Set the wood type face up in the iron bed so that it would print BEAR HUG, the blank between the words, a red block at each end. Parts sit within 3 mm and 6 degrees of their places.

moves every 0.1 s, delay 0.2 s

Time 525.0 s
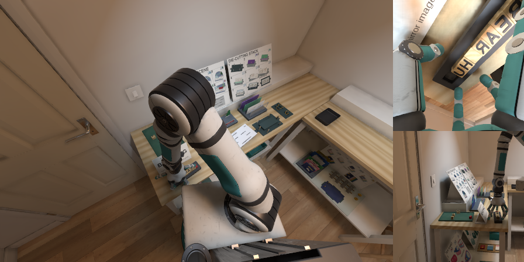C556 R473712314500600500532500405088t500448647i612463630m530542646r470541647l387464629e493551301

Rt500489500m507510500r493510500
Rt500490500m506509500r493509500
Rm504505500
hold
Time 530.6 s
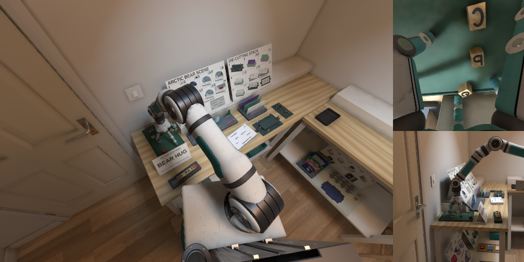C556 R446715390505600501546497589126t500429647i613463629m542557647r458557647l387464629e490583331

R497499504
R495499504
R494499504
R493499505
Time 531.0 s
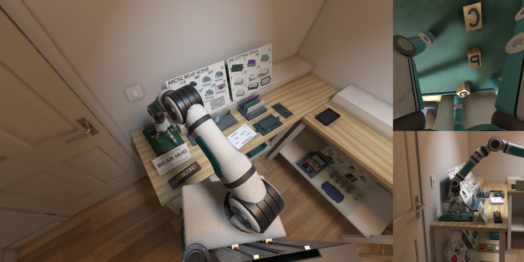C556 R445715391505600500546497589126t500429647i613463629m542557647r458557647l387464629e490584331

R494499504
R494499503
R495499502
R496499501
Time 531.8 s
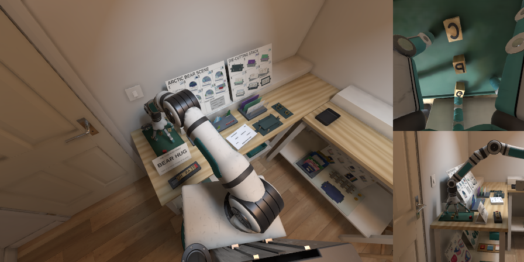C556 R440715394505600500546497589126t500429647i613463629m542557647r458557647l387464629e488589332

R497499498
R495499497
R495499496
R496499496
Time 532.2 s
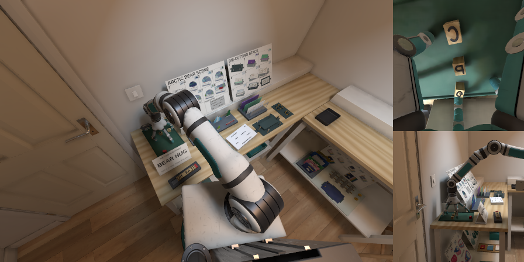C556 R439715394505600501546497589126t500429647i613463629m542557647r458557647l387464629e488589332

R498498498
hold
R501499499
R501499499
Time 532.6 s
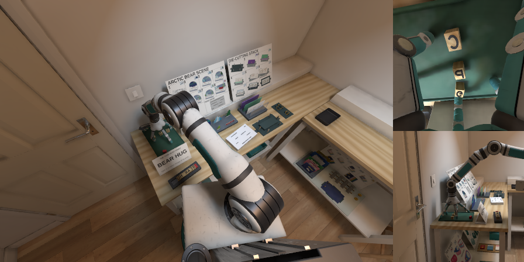C556 R437715393505600501545497589126t500429647i613463629m542557647r458557647l387464629e487590331

hold
R501498499t500504500m499499500r501499500
R504493501t500508500m497496500r503497500
R507487502t500511500m495494500r505494500
R508481502t500510500m493492500r506492500
R506480501m493491500r507491500
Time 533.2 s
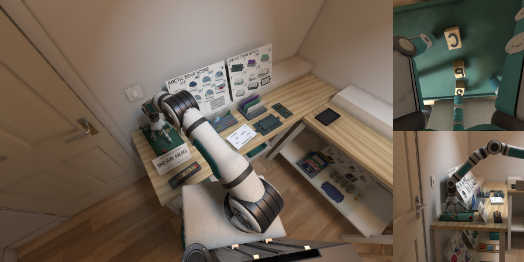C556 R438714394505600501546497589120t500434647i613463629m541555647r459556647l387464629e487589331

R505486502500504501500t500504500m493491500r507491500
R506495502500507501500t500503500m493490500r507491500
R506499503500509501500t500504500m493490500r507490500
R506499503500509501500t500507500m493490500r507490500
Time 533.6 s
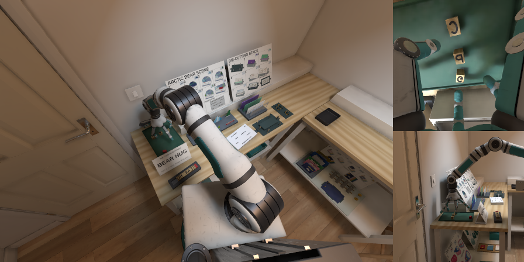C556 R440708395504600500549498587097t500443647i613463629m533545647r467546647l387464629e489584331

R506499503500509501500t500509500m493490500r507490500
R506499502500508501500t500511500m493490500r507490500
R506499502500508501500t500511500m493490500r507490500
R506499502500508500500t500511500m493491500r507490500
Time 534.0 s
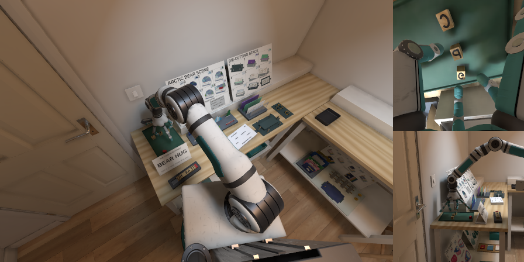C556 R442708396503600500560499580074t500451647i613463629m525534647r475535647l387464629e491584332

R506499502500508500500t500511500m497495500r503495500
R505500502500507501500t500511500m497496500r503495500
R505499502501507501500t500503499m498497499r502497499l501500501
R506499502501507501500t500503498i497501502m497496498r504495498l504501504
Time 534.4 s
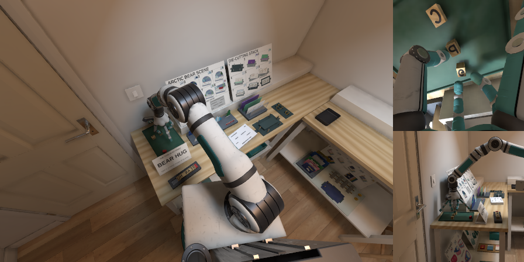C556 R444708397502600499569499572050t500464647i613463629m518525647r482525647l387464629e492583333

R505499502500507501500t500502500i500500499m499499500r501499500l500499500
R505499501500506501500t500502500i500500499m499499500r501499500l499500500
R504499501500505500500t500503500i501500499m499499500r501499500l502501501
R504499501500505500500t500500501i504499496m501501500r499501500l499500499
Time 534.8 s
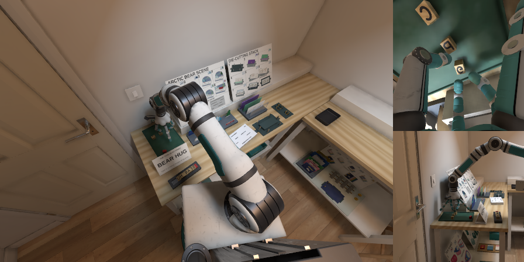C556 R446708399501600500576500565041t500469646i609465633m516522646r484522646l389464631e493583333

R503500501500504500500t500500501m500501500r500501500
R503499500500504501500t500501500m501502500r499501500l498499498
R503499500501504501500t500502500l496499496
R503498500501503500500
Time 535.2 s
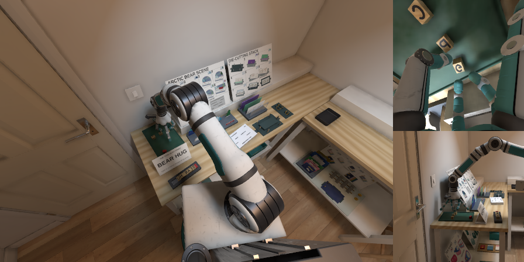C556 R447708399501600500580500560042t500470647i608465633m516522646r484523646l390464632e494583334

R503499500500502500500
Rl498499498
R502499500500501500500
R502498500500501500500
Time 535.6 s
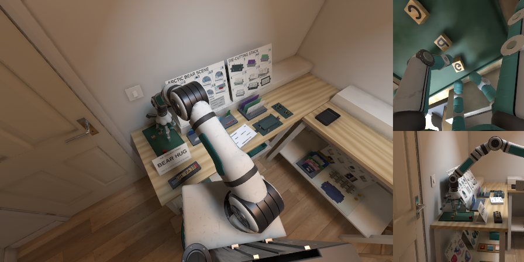C556 R448708400500600500583500556041t500472647i608465633m517523646r484523646l390465632e494582334

Rl496499496
R501499499
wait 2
R501506499t500502500m500499501r501499501l497499497
R501512499500499500500t500506500m498497501r503496501
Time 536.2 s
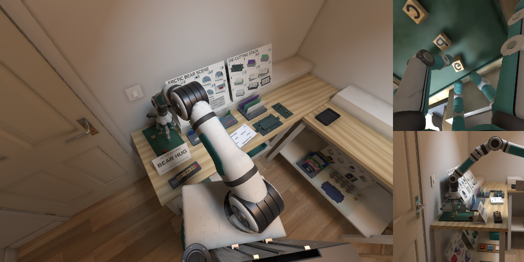C556 R448708400500600500583500556041t500472647i608465633m517523646r484523646l390465632e495583334

R501512499t500509500m496494500r505494500
R500507499t500511500m494491500r506491500
R501503499t500506500m496495500r504495500
R501500499t500504500m497495500r503495500
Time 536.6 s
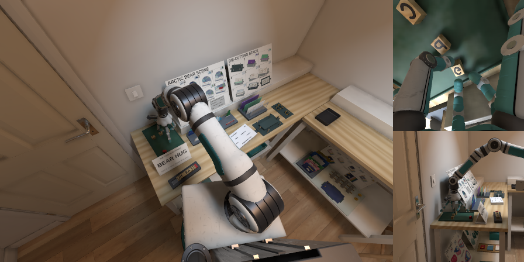C556 R448712400500600500583500556034t500477647i608465633m515521647r486520647l390464632e494585335

Rt500503499m499499499r502497498
Rt500506497i502499498m498497498r503495497l500500499
Ri500500499l502500501
Rt500505497i499500501m498498499l503501502
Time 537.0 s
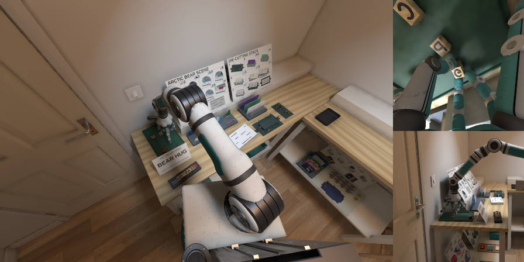C556 R448714400500600500583500556023t500482648i608465633m512516647r488517648l390464632e494586335

Rt500504498m499500499l501500501
R501498499
R501494499i501500499
R501488499m499500500
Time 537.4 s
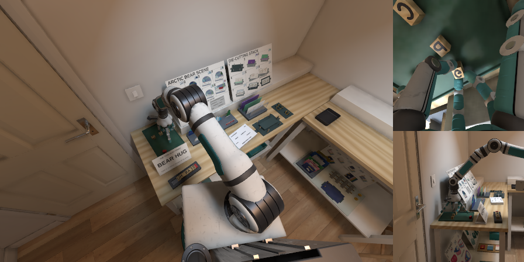C556 R448714400500600500583500556022t500483647i606466635m511515646r488517648l396466637e494586335

R501482499
R502477498500499501500i498500501
R504471490500494501500
R507467480500487500500i497501502
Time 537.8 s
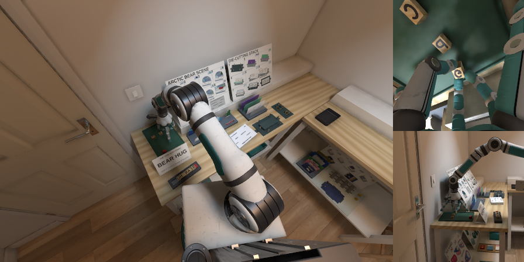C556 R448710399500600500583500556022t500483647i607466635m511515646r488517648l393465635e494583334

R509464469500480499500i497501502
R511463462500475500500
R513464454500471500500
R515467449500468500500i498501501m498500500r503494497l501500500
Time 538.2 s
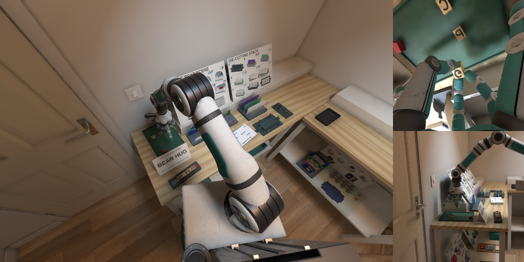C556 R450698394500600500575500567022t500483647i604466636m511515646r488517648l393465635e497569327

R515472444499465499500i498501501
R516478440499463499500i498501501l501500500
R516486438499461499500i499500501l504502503
R516493437499461500500l505502504
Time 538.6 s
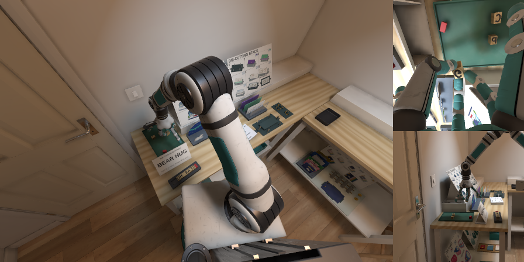C556 R456683371499600501532499595022t500483647i601467638m511515646r488517648l395466636e504551313

R515503438499462500500
R514513439499463500500
R513522442499464499500
R512529446500466500500
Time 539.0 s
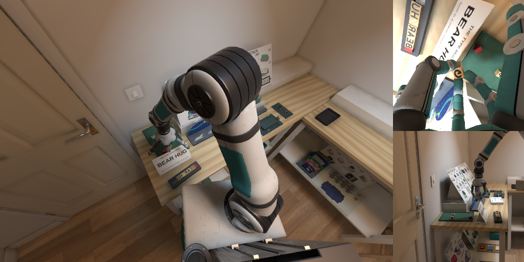C556 R462680345499600501476499597022t500483647i600467639m511515646r488517648l399467638e510540298

R510534451500470500500r504494496l501500500
R509537457499474500500
R507536465499479500500
R505533474500484500500
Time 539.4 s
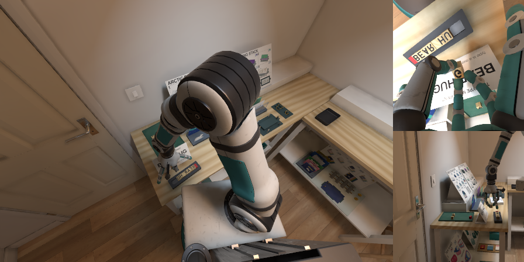C556 R466692322500600501432499573022t500483647i600467639m511515646r488517648l400468639e506540293

R503525485500491501500
R502517494
R502508499
hold
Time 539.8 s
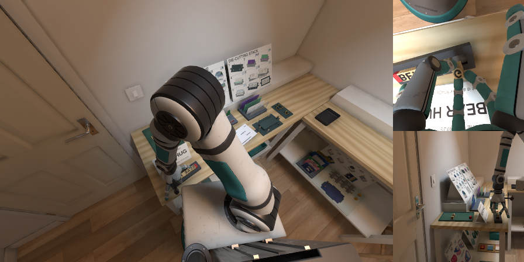C556 R468706311500600501416500555022t500483647i600467639m511515646r488517647l401468639e495547295

R501499500
hold
hold
R503501500500503500500
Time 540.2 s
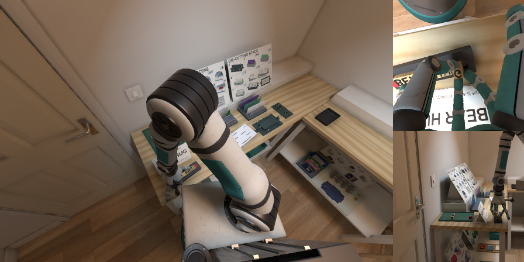C556 R468708311499600500416499555022t500483647i600467639m511515646r488517647l401468639e494548296

R504503501500505500500
R504505501
R502505500500501500500
R502504500m500500499
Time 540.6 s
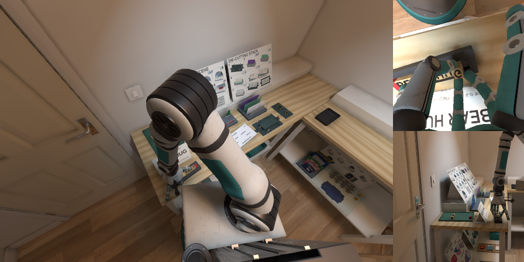C556 R469709311500600500418500558022t500483647i600467639m511515646r488516647l401468639e493549296

R503502501
R503503500
R502503500
R501502500
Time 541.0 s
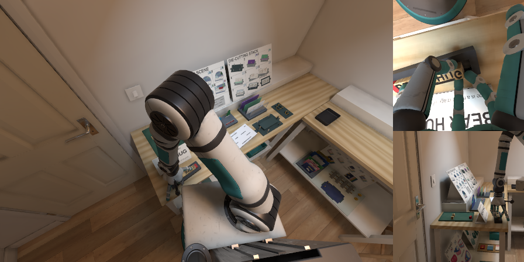C556 R470711311500600500419500559022t500483647i600467639m511515646r488517647l401468639e492550298

hold
hold
R501500499t500503498r503495498
Rt500501499r501498499
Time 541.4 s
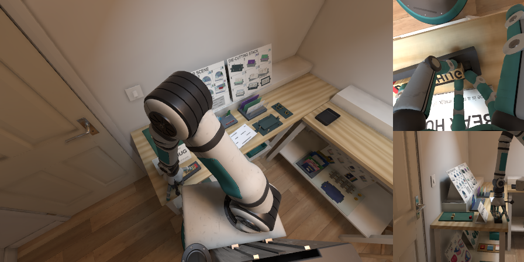C556 R470712312500600501419500559022t500483647i600467639m511516646r489517647l400467639e492551298

Rt500499500m500501500r500501500l501500500
Rm501501500l501500500
Rt500499500r499501500l500500501
Rt500499500m501501500l500500501
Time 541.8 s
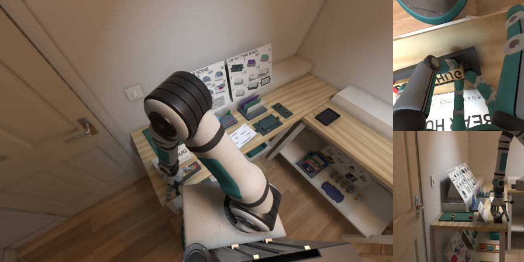C556 R470712311500600501419500558024t500482647i600467639m511516646r488518647l400467638e491551298

Rt500497500m502503500r498502500
R501499500t500492500i504499497m504506500r496504499l498500499
Rt500493500i508497494l493498494
Ri510497492m502503501r498502500l490497492
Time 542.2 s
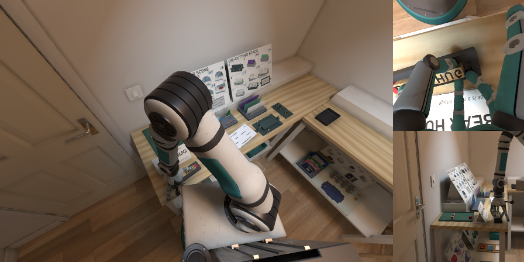C556 R470712311500600500419500559028t500480647i600467639m513518646r487519647l398467638e491551298

Ri509497493l491497492
R501499499
R501498499i503499497
R501494500i501500499
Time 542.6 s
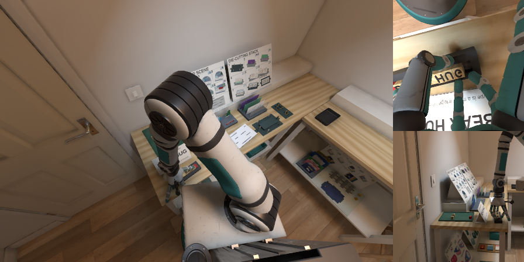C556 R470712311500600500419500559038t500474647i611464631m516522647r484522647l389464631e492551298

R501491500
R501488499
R501485500500498500500
R498475506500487500500
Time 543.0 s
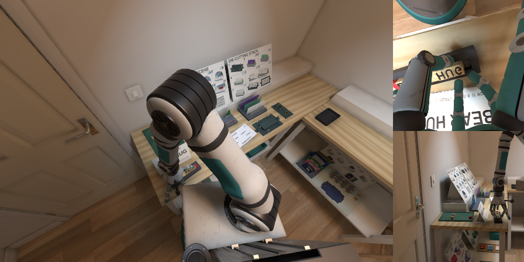C556 R470710311500600500419500559038t500474647i612464629m515522647r484522647l388464629e493549297

R496464513500475501500
R493458519500465501500
R491458524500459501500
R487462530500458501500
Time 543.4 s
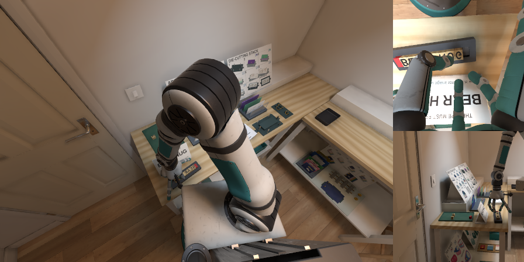C556 R468697315499600500407499536038t500474647i613464629m515522647r484522647l387463629e502543294

R484467536500458501500
R482472540500457501500
R480479543500457501500
R479487545499456501500
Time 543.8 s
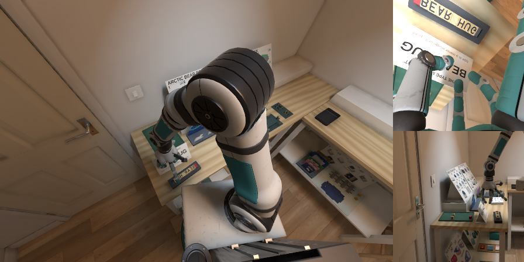C556 R462682329497600499403497475038t500474647i613464629m515522647r484522647l387463629e511538292

R479498546499455501500
R479508546499453501500
R481522541499451501500
R485534535499450501500
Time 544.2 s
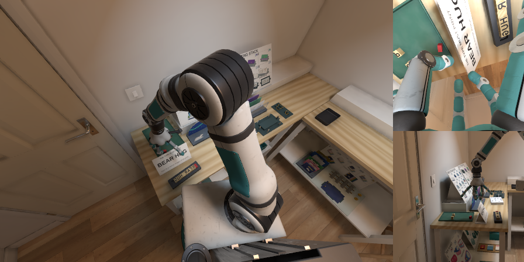C556 R453678348498600495439495421038t500474647i613464629m515522647r484522647l387463629e507542300

R491546524499450501500
R496553514500451502500
R502548502500457502500
R506537494500466501500
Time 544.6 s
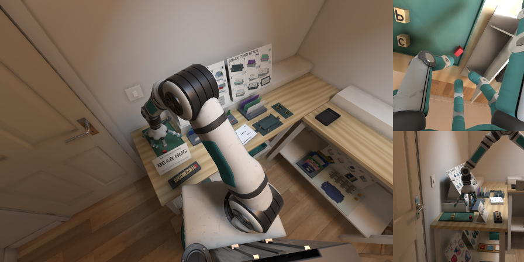C556 R447695362502600492508492401038t500474647i613464629m515522647r484522647l387463629e497557314

R506520493501480501500
R503507496
hold
hold
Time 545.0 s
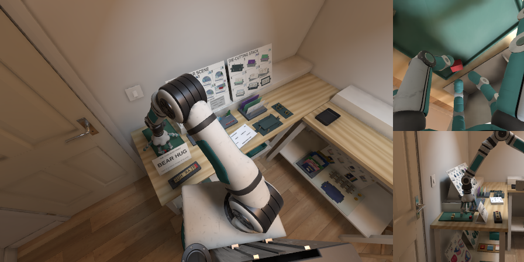C556 R449708361504600493548492413038t500474647i613464629m515522647r484522647l387463629e491566319

R502503498t500502500m499499500r501498500
R503507497t500501500m500499500
R503509496t500504498i498501502m498497498r502496498l502501502
R503509496t500502500i500500499m499499500r501498500l499500500
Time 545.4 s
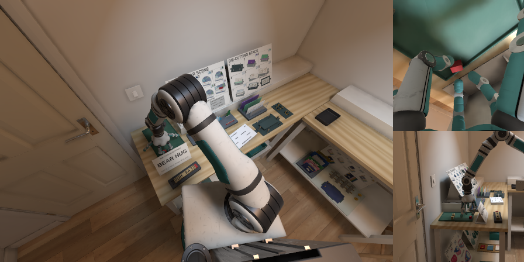C556 R449709360504600493548492412036t500474647i613464629m515521647r485521647l387463629e491566319

R503508496t500501500i500500499r501499500
R503507497t500502499i498500502m499498499r502498499l503501503
Rt500501500i501499499m500499500r501499500l501500500
Rt500501500
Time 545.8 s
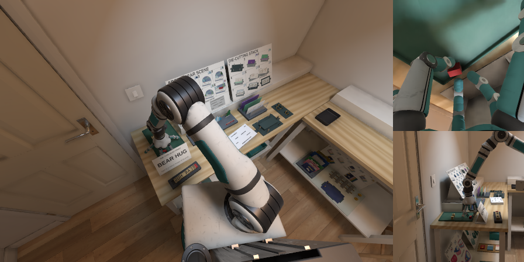C556 R449713359504600493548492412032t500477646i612464629m514520646r486519647l387463629e490568320

Rt500502499i497501503m499498499r501498499l502500502
Rt500503499i495502504m498498499l503501503
Rt500501501i501500499m499499501r501499501l499500499
R501500499t500504501m497497501r502497501
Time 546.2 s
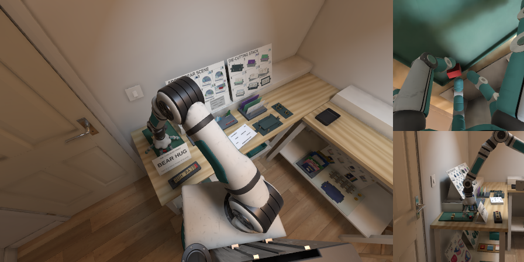C556 R450714359504600493548492412028t500479645i611464630m514518646r487518646l389464630e489569320

Rt500506501m496494501r504494501
Rt500504500m497496500r503496500l498499498
Rt500504500m497496500r503495500
Rt500501499m499499499r501499499
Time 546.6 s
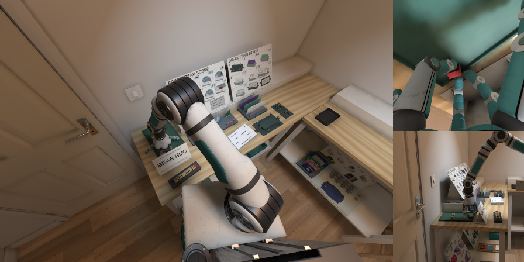C556 R450714359504600493548492412019t500484646i612464629m511515647r490514647l388464629e489569321

Rt500504498i498501502m498497498r502497498l501500502
Ri496501503r502497498l503501503
Ri495502504l505502505
Ri495502504l506502505
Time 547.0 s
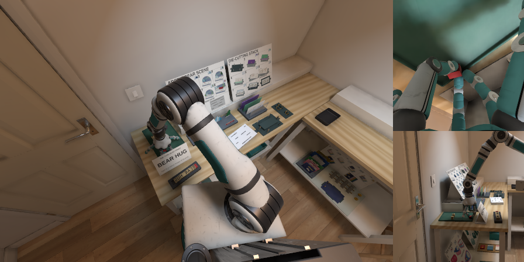C556 R450714359504600493548492412013t500486646i612464630m509512646r491512646l387463629e489569320

Rl506502505
Ri497501502l506502505
Ri497501502l506502505
R501497499
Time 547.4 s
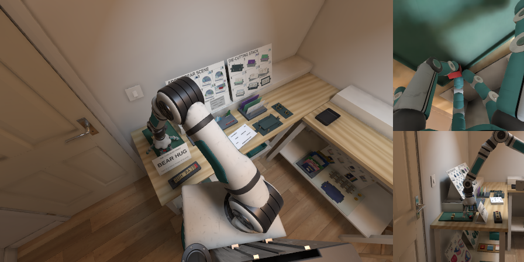C556 R450714359504600493548492412013t500486646i607466634m509511645r492512646l394466635e489569321

R500495500i499500502m498499499l502501501
R499493503500503500500
R497492507500507500500i498501502
R494493514500513500500i495501503m499499500l501500501
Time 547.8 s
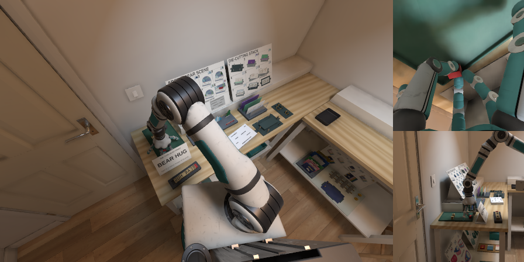C556 R449713359504600493547492412013t500486646i605466635m508511645r491512646l399467639e490569320

R491495521500519500500
R488497528500525500500i497501502
R487499530500527500500
R489500525500523501500l499500499
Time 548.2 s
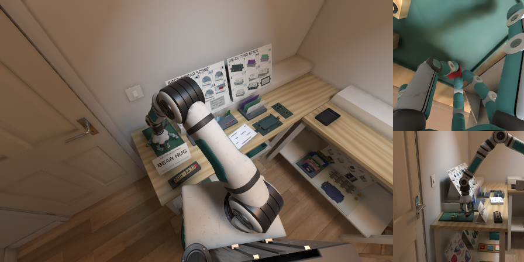C556 R446711367502600492526492404013t500486646i601467639m508511646r491512646l399467639e490570322

R493500517500517501500
R497499508500509500500
R499499502t500502500l501500500
hold
